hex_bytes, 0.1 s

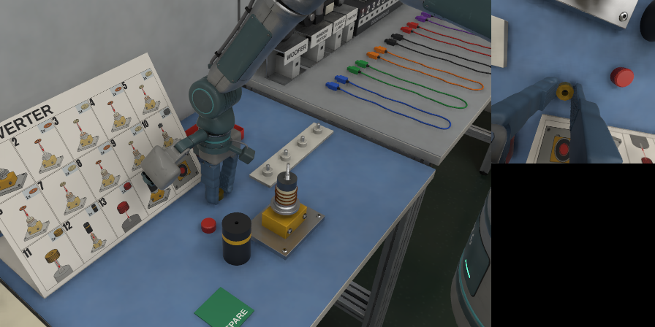R -64 735 782, -5 100 -5, -63 -7 -78, 26. Base. Camera 748, 0 64 77, 100 -1 0

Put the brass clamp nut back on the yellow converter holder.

8028017D3800800800D13800800800
